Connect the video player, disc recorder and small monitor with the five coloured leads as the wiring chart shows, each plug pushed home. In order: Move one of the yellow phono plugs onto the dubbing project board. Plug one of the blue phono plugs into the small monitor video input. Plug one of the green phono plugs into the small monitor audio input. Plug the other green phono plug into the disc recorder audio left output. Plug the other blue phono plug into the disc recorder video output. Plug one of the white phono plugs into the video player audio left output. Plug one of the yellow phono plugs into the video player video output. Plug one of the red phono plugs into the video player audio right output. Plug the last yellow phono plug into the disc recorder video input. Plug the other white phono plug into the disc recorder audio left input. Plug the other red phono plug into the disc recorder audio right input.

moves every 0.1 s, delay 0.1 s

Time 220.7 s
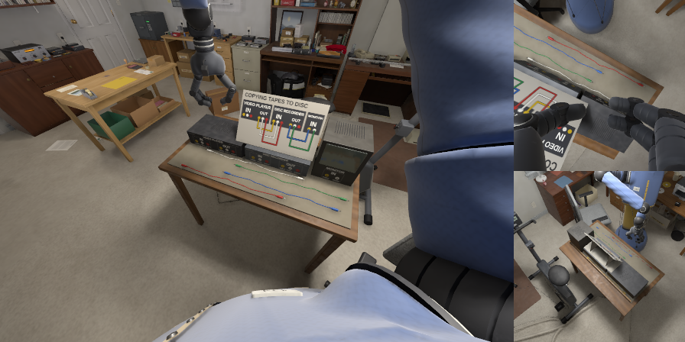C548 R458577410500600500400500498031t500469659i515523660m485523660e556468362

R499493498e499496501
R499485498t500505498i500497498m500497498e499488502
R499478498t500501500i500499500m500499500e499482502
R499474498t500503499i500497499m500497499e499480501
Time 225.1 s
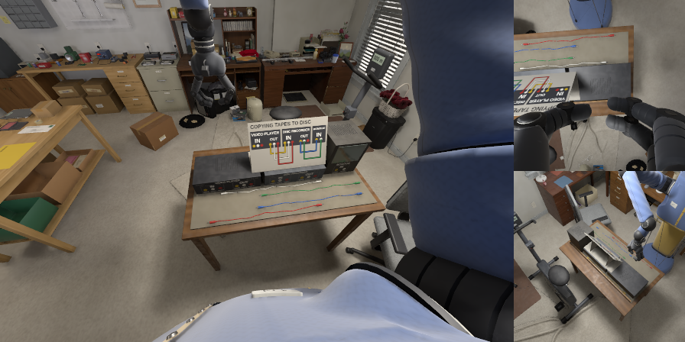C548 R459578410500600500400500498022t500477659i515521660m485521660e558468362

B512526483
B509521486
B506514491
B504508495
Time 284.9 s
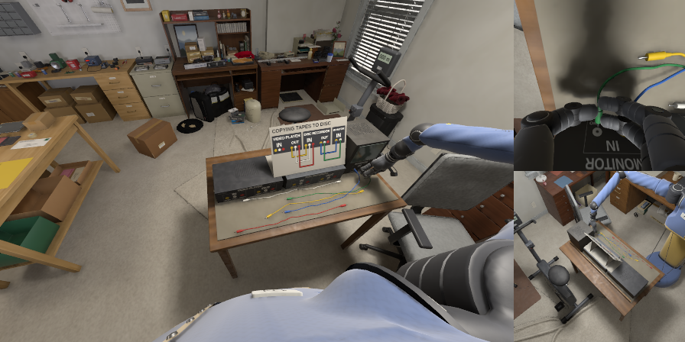C548 R659687415491597524403497477001t500487660i515507660m485513662e684552298

R498499506t500513492i500492495m500486492
R498497504
R498497504
hold
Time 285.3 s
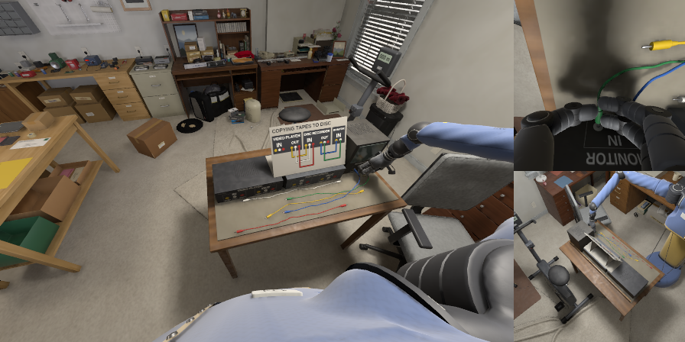C548 R658687417491597524403497477001t500487660i515507660m485513662e683552300

Rt500515490i500491494m500484491
R499498501t500516489i500489493m500483490
Rt500518488i500488493m500482490
hold
R498498503
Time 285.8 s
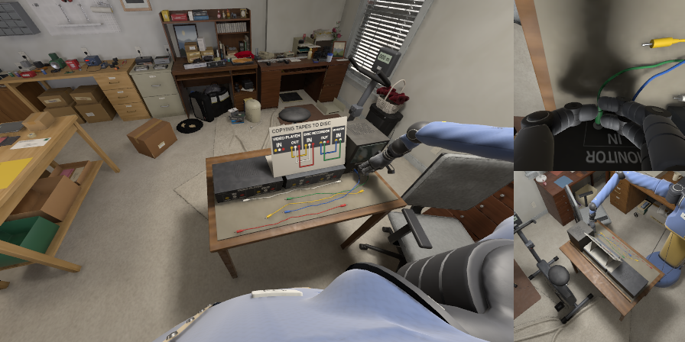C548 R658687418491597525403497477001t500487660i515507660m485513662e683552301

R498498506i500488492m500482489
R497498507
R497498508
R497498509
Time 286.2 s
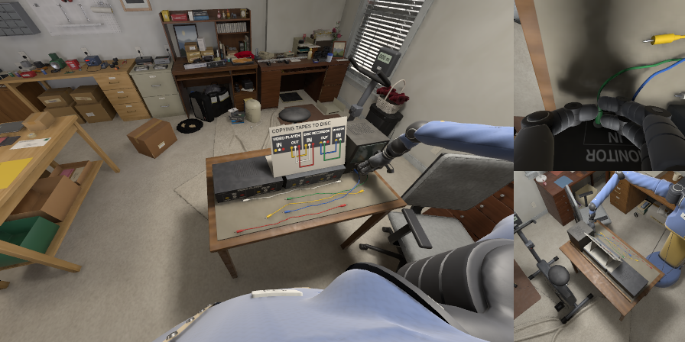C548 R658687420491597524403497477001t500487660i515507660m485513662e682552303

R497497509
hold
hold
R498498502
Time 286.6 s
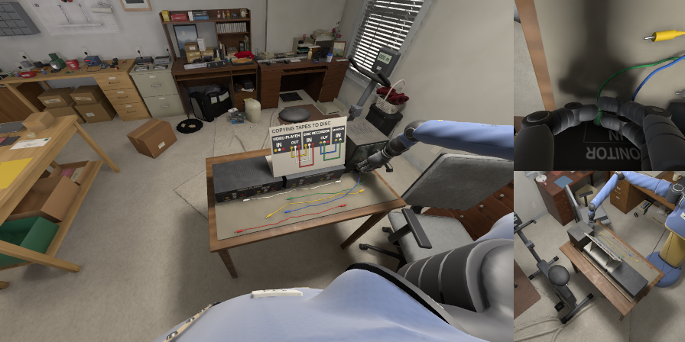C548 R658687421491597524403497477001t500487660i515507660m485513662e681552304

R499498500
hold
hold
Rt500516489i500490493m500484490
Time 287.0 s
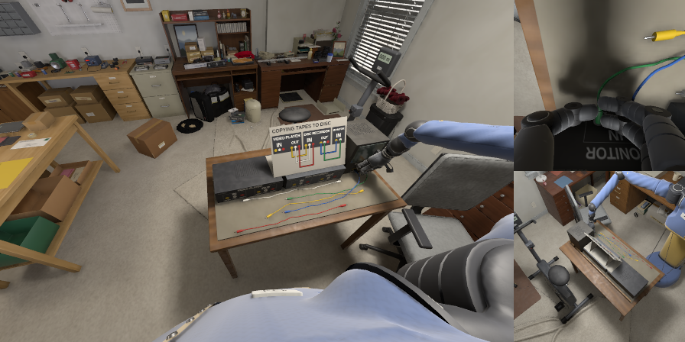C548 R658687421491597525403497477001t500487660i515507660m485513662e682552303

Rt500506495i500500497m500494494
R498497500t500494499i500511499m500505497
Rt500490499i500512500m500509498
Rt500489500i500514501m500510499
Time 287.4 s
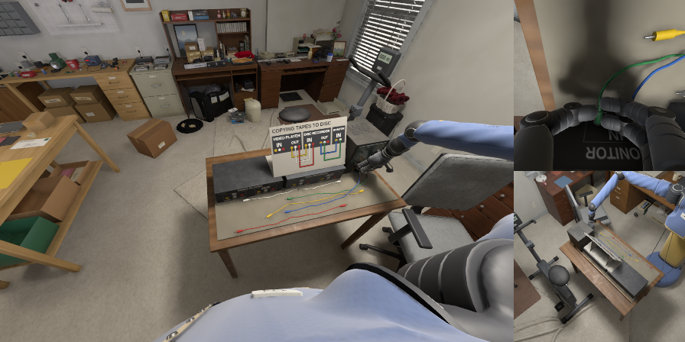C548 R657687421491596525403497477006t500484658i515512659m485514659e682552303

Rt500494500i500508501m500506500
Rt500499500i500503501
hold
Rm500499500
R500498498m500499501
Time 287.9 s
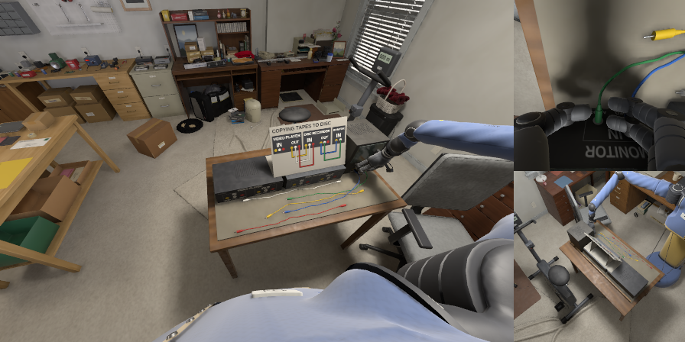C548 R657687421491597525403497477023t500477659i515522660m485522659e682552303

R500496497
R500492496
R498487491
R496483484499500500500
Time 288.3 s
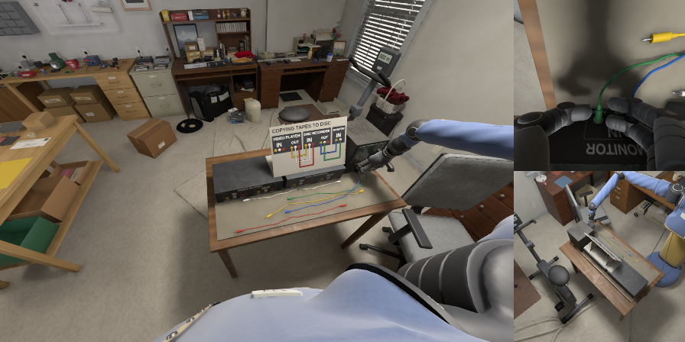C548 R658685420491596525403497477022t500477659i515522660m485521660e682552302

R492481474
R486481466498499499500
R478485464497498499500
R467489469497498499500
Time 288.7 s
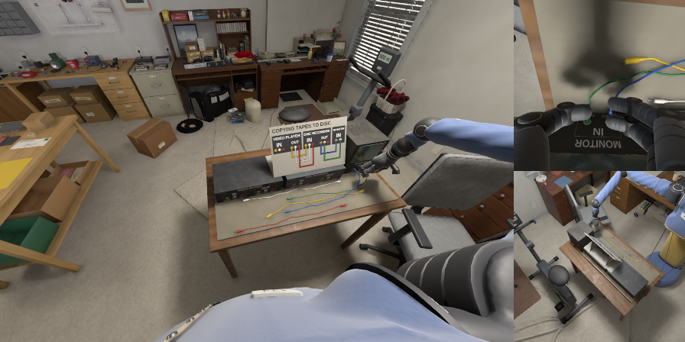C548 R653678407492597523403497476022t500477659i515522660m485521660e686552291

R457493476497498499500
R447497482496498499500
R442499485496498499500
R441500485496498499500
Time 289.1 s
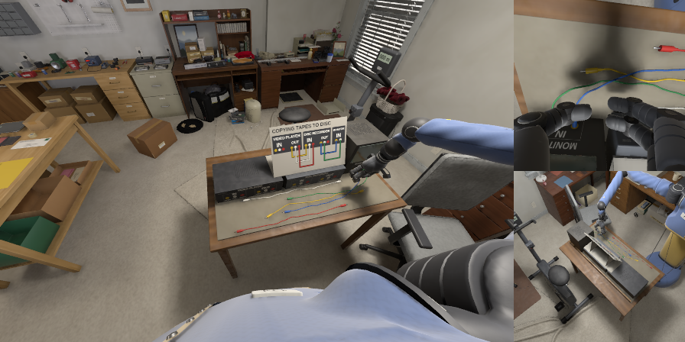C548 R633676398493598519404498474022t500477659i515522660m485521660e687552291

R441499485497498500500
R441499485497498500500
R442499485497499499500
R441499485497498499500
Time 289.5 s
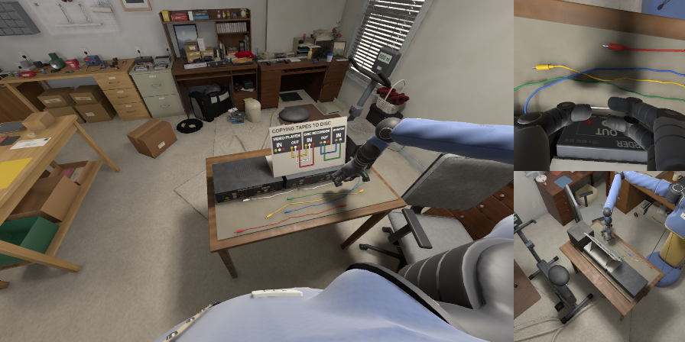C548 R608676391494599514404499471022t500477659i515522660m485521660e682552303

R441499486497498499500
R442499486497498499500
R442499485497498499500
R442499485497498499500
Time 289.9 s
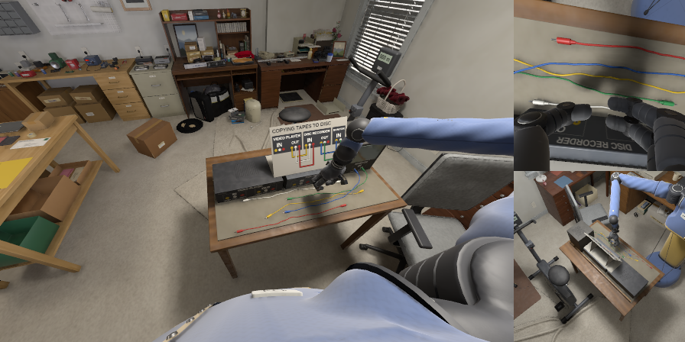C548 R582677385496599510405500469022t500477659i515522660m485521660e673553321

R442499485497498499500
R442500485497499499500
R445502486497499499500
R452504488498498499500e452467549
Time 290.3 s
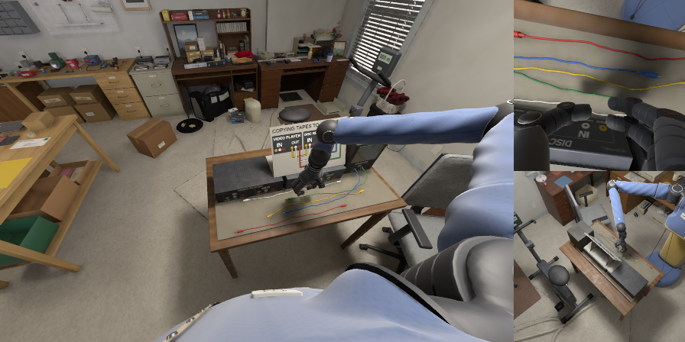C548 R556677378498600506406500467022t500477659i515522660m485521660e658556341

R462505490498498500500e457461541
R472504493e468475529
R485503496e488498511
R497501497499500500500e500505501
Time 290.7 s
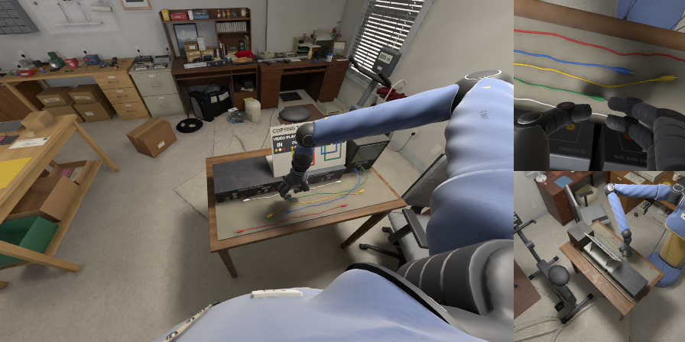C548 R543680375499600504406500465022t500477659i515521660m485521660e641547358

hold
hold
hold
hold
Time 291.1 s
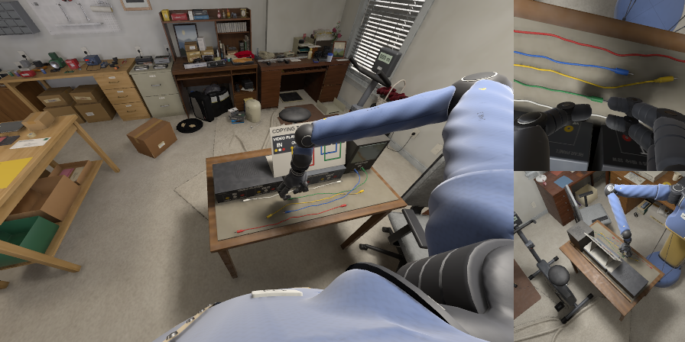C548 R542680375499600503406500465022t500477659i515521660m485521660e639548358

R503503501501503496500
R509509503501507492500
R514516506501510488500
R516520507502511486500
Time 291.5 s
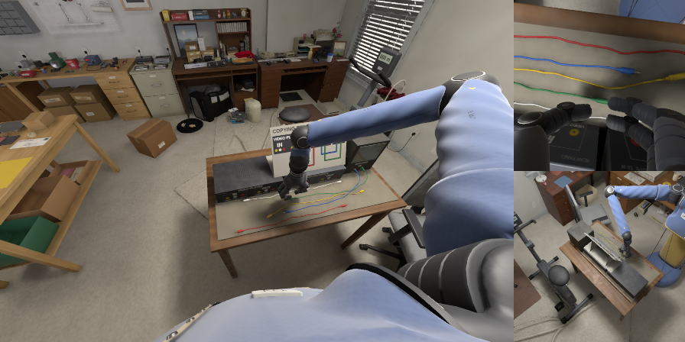C548 R545684376507600504404508472022t500477659i515521660m485521660e636549361

R511520505502508489500
R506517501501504494500
R502511497
R501505494e497502501
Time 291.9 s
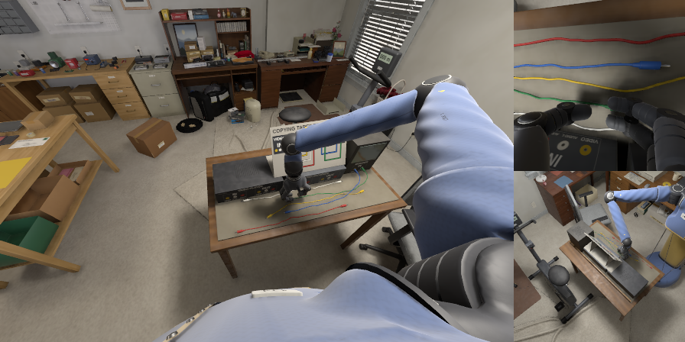C548 R550692378520598504404520482022t500477659i515521660m485521660e626553367

R501501488e501501499
R502499482e505504496
R503499478e505503496
R503498478e506502496
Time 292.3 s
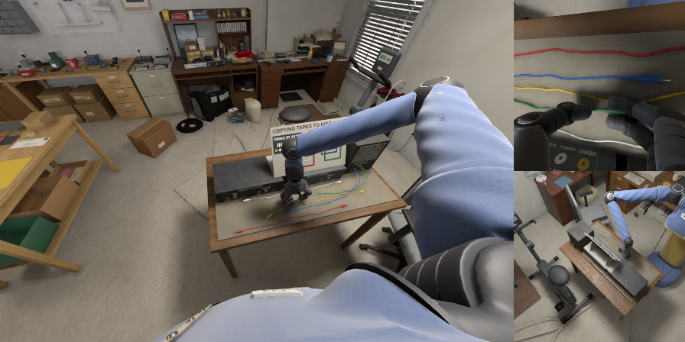C548 R551694372520598504404521482022t500477659i515521660m485521660e626554367

R503499480
R502499485
R500498495
R498499505
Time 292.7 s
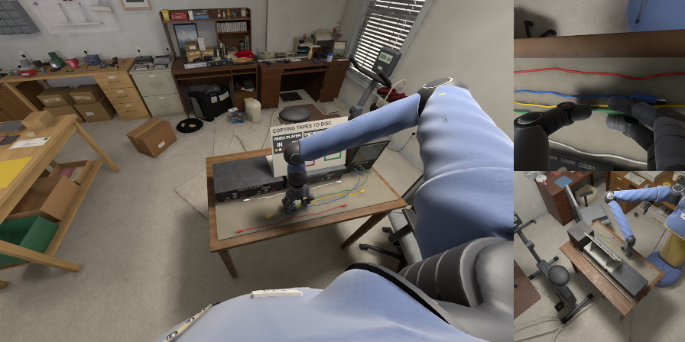C548 R552693365520598504404520482022t500477659i515521660m485521660e627554366

R497499513
R496498517
R497496513
R498494507
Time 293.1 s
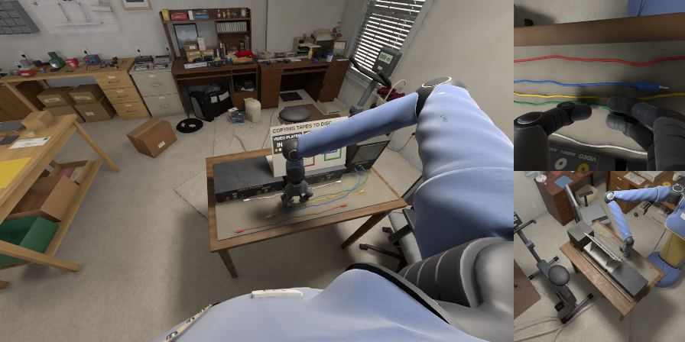C548 R551693371520598504404521482022t500477659i515521660m485521660e627554367

R498487502500499500500
R499481500500497500500
R498482498501490501500e510490495
R498488498501482503500e514491493
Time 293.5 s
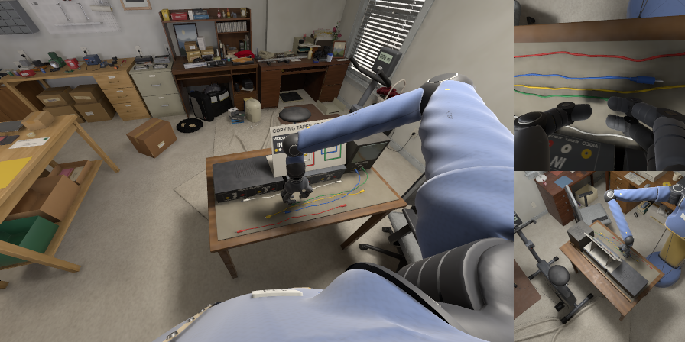C548 R551687372519598505405520477022t500477659i515521660m485521660e627551366

R498493497500476504500
R498496497500473504500
R498497498500473504500
R497497498500472505500
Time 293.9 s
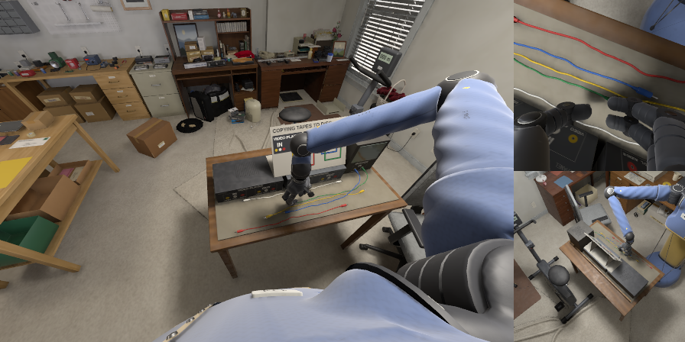C548 R550685372511599511419515444022t500477659i515521660m485521660e634549362

R497497498499472505500
R498497497498472504500e524499482
R497497498498472504500
R497497499498472505500
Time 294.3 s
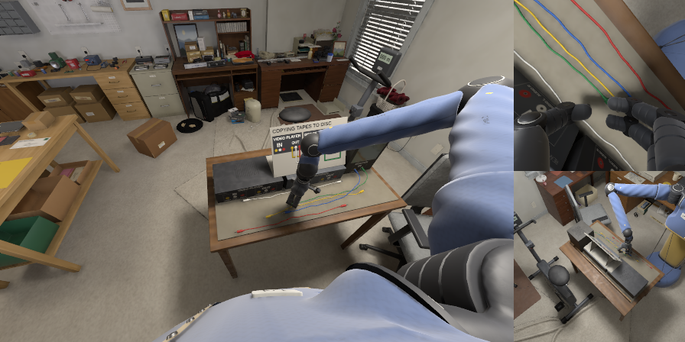C548 R549685372500599511450510414022t500477659i515521660m485521660e643550355

R498498498497472505500e519498484
R498497498497472504500
R497496499497473503500
R497496499497474503500
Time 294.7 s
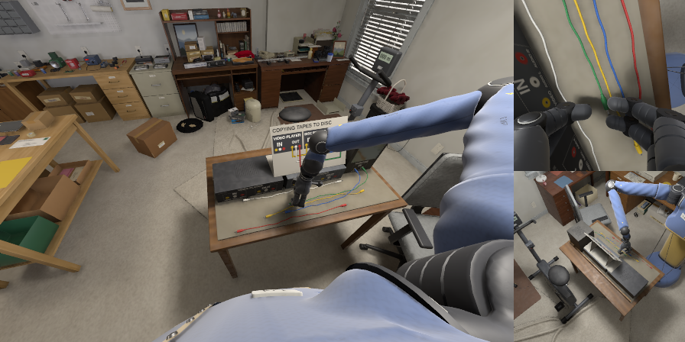C548 R548683371491599505490504401022t500477659i515521660m485521660e649547350

R497498499497479502500
R498498499498486501500
R499498499499493500500
hold
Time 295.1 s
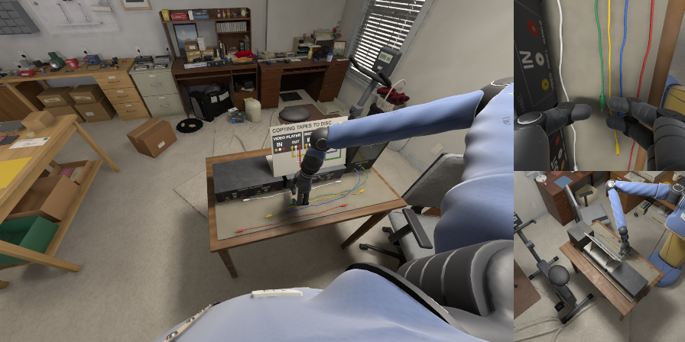C548 R547683371488599498518500402022t500477659i515521660m485521660e650547349

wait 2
R499499499
R499500499
hold
R499499499
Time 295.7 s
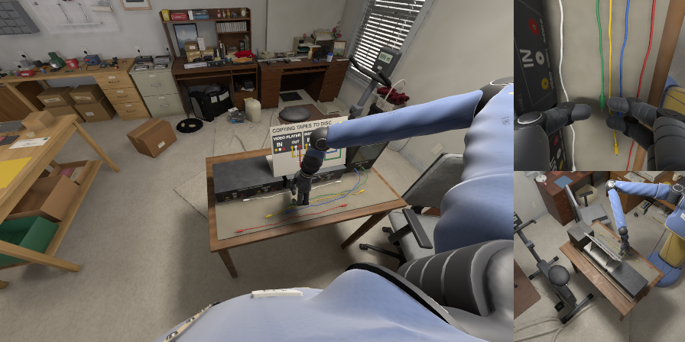C548 R547683371488599498519500402022t500477659i515521660m485521660e650547349

hold
hold
R500505498500499500500t500501499i500499499m500499499
R501511497500498500500t500504498i500496498m500496498e500504501
R502516496500497500500t500501499i500499499m500498499e499506501
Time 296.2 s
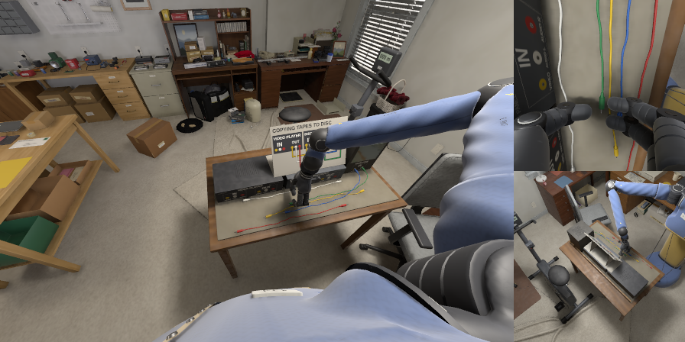C548 R547685371488599497520500402021t500478658i515521660m485521660e650548350

R501519496t500504499i500497499m500496499e499510501
R501516497501499500500t500500501i500500501m500500501
R500509500t500501500i500499500m500499500
R499504503503500501500t500499501i500501501m500501501
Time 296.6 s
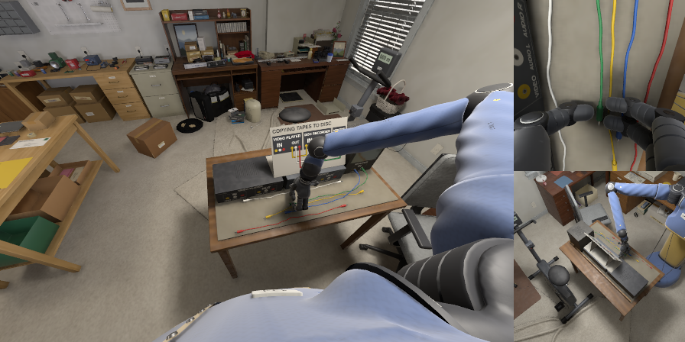C548 R548694370488599497523500403015t500480658i515519659m485518659e648552351

R498501505504500501500
R498500504503500501500
R498501502502500501500
R499503500
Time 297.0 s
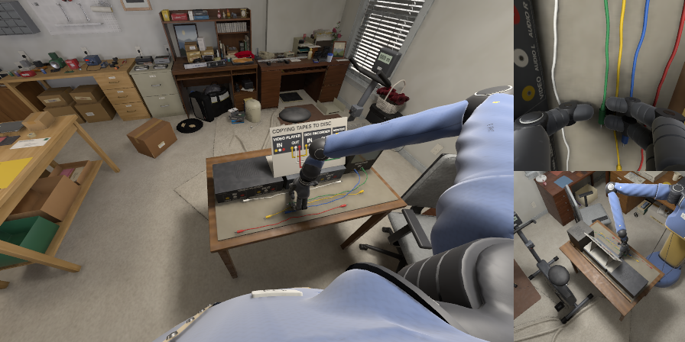C548 R547695372487599501523504403016t500480658i515519660m485518660e649553350

R499504499
hold
R499501500m500501500
Ri500500502
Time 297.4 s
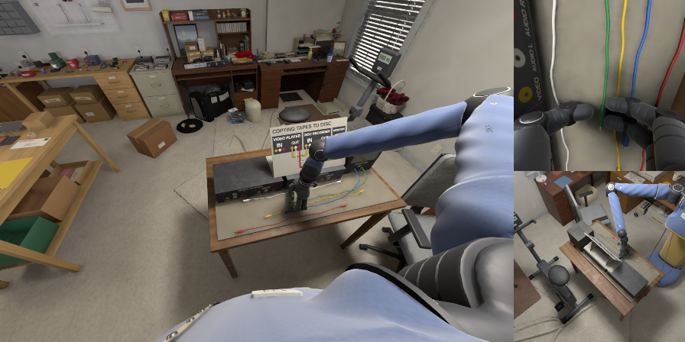C548 R547696373487599502523505403017t500480658i515519659m485518660e649554351

hold
hold
hold
Ri500499502
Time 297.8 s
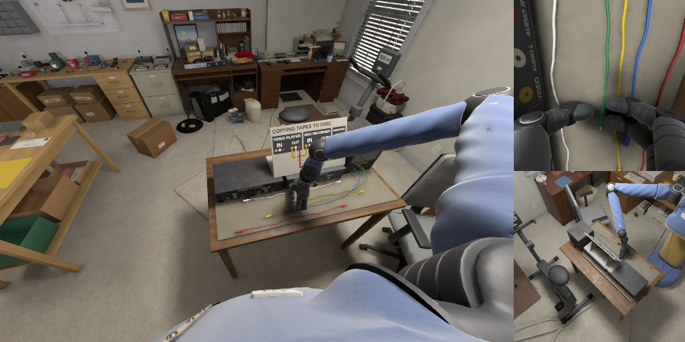C548 R547696373487599502523504403017t500480658i515519659m485519660e649554351

Rt500503500i500498502m500497500
R499499498499501500500t500505500i500496501m500495500
R499498497496501499500i500501501
R498498497t500504500i500502500m500495500
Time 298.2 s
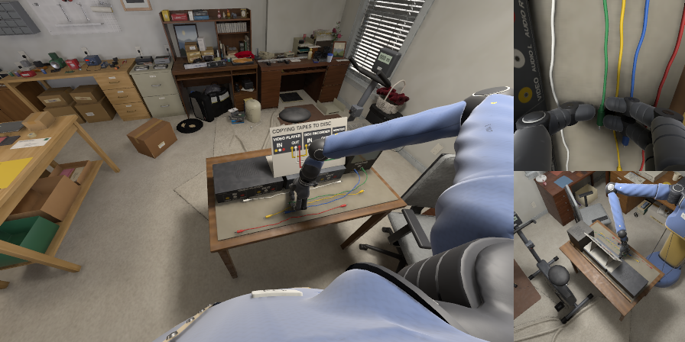C548 R547696372488599500522502402011t500483658i515517660m485516660e648554351

R498498497499500500500t500503500m500495500
Rt500503500m500495500
R500498498t500499500i500500501m500499500
Rt500501499i500498500m500498499
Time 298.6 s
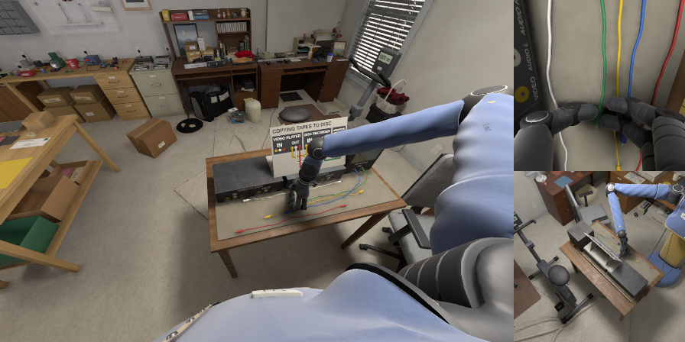C548 R547695371488599498522500402008t500486659i515519660m485512661e647554351

Rt500502498i500496499m500497498
Ri500497499
hold
Rt500503499
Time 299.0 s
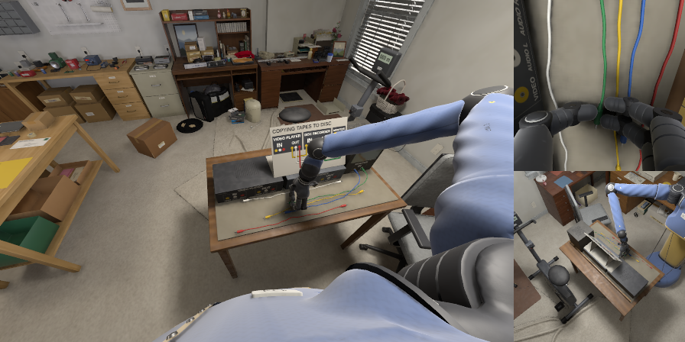C548 R547695371488599498522500402006t500485658i515516659m485512661e648554351

hold
hold
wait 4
R499497499t500506496i500496498m500493496
R499494499t500511493i500492496m500489494
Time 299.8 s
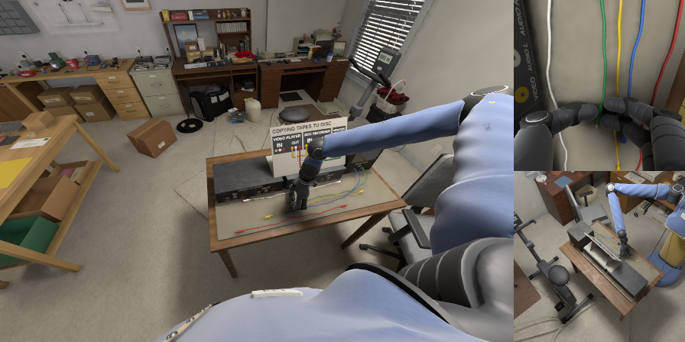C548 R547695371488599498522500402006t500486659i515516659m485513661e648554351

R499490499500502500500t500515491i500490495m500485492
R500485498500505500500t500515491i500491496
R505478497500511500500t500515490m500484491e510489490
R511472496500518499500t500515490i500491496m500483491
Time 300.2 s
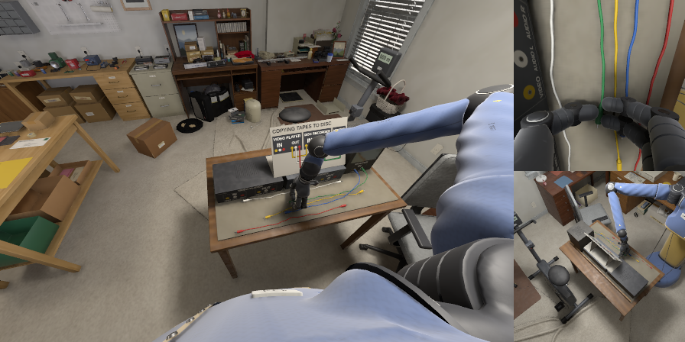C548 R547692371488599498518500402003t500487658i515513658m485513661e649552350

R523468493500523499500t500516490
R535468492500526499500
R543473493499527500500
R547481497499527500500t500516489i500490495m500482490e537499451
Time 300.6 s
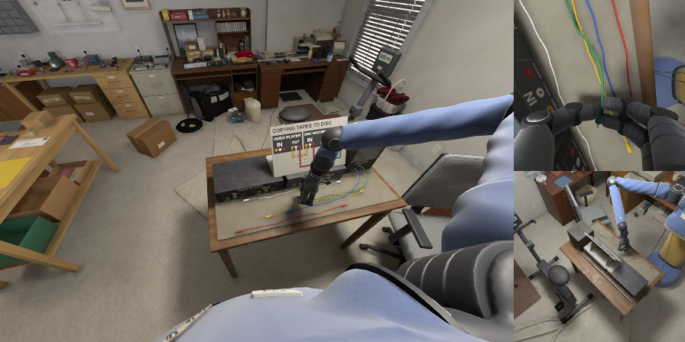C548 R558678369488599503484501401003t500488659i515513659m485513662e661546337

R551495504499527499500e531501454
R553506511500527499500e525504461
R554512514500528499500e522507463
R553513516500527499500e517508468
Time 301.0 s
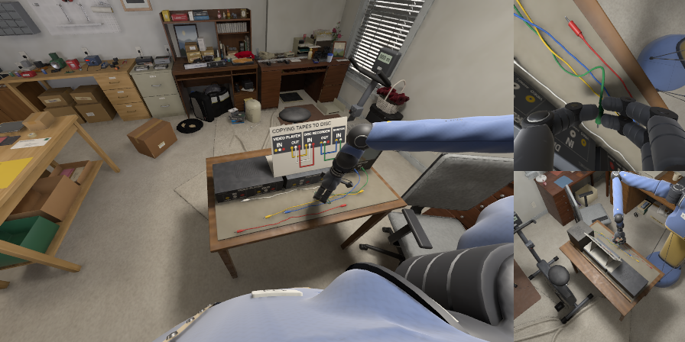C548 R580675371490599506445500416003t500488659i515512659m485513662e675547318

R545514518500527499500
R534514521500527499500
R523513525500526498500
R514512525500524498500
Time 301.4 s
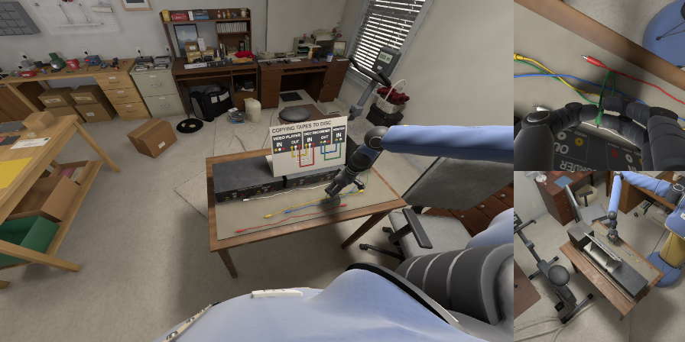C548 R600682380493599509415499447003t500488659i515512659m485513662e679549309

R507508521501518499500
R504504513501511499500
R502500505501506499500
hold
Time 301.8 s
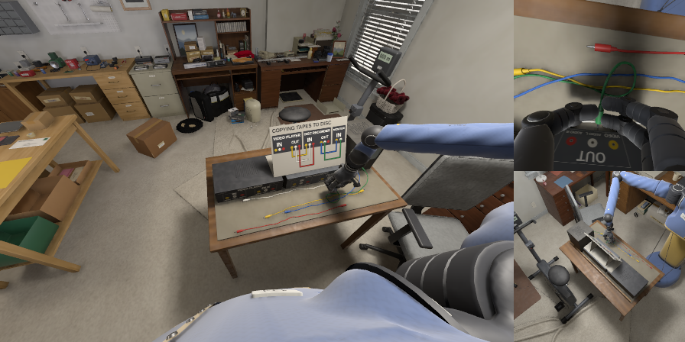C548 R605686389497599510404500472003t500488659i515512659m485513662e677550314

hold
hold
R499499499
R499499503502499501500
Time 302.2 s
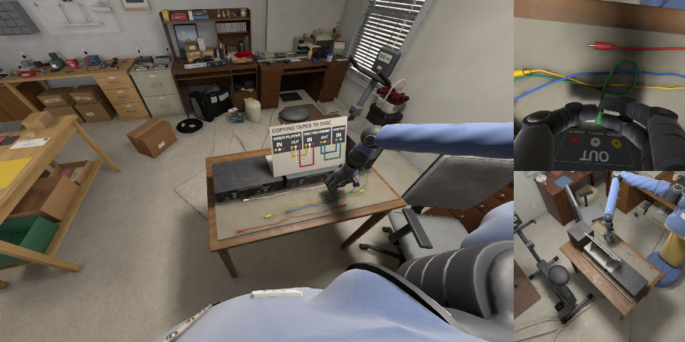C548 R605686390498599510403500474003t500488659i515512659m485513662e677550314

R498500511505497502500
R498500514505497501500
R497499513
R496498510
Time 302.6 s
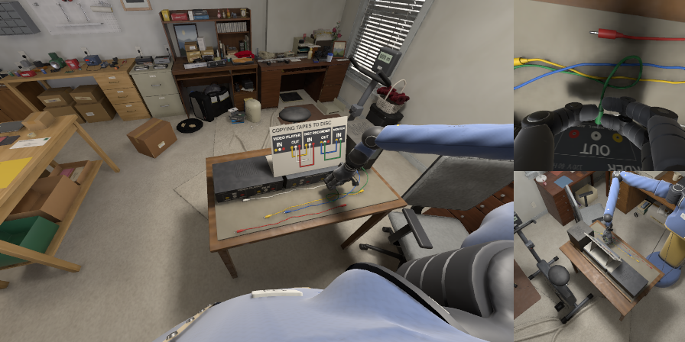C548 R605687394496599515404500471003t500488659i515512659m485513662e677550314

R497498507
R498498505
R498498505
R498498504e498497505
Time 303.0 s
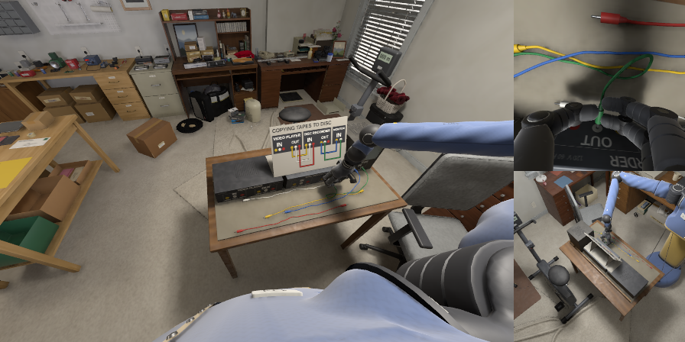C548 R604687398496599515404500471003t500488659i515512659m485513662e675550317

hold
hold
hold
hold
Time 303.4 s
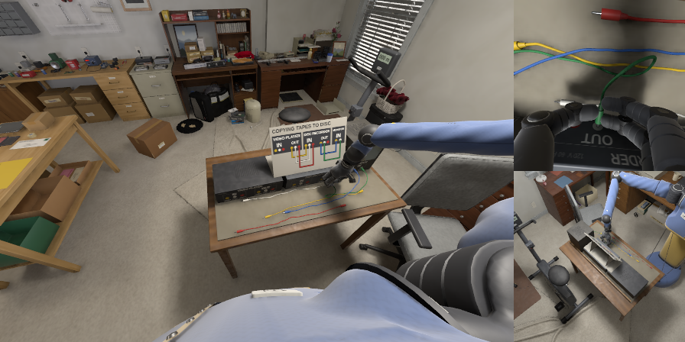C548 R603688399495599516404500471003t500488659i515512659m485513662e675550318

R498498504
R497498506
R496499507
R496498509
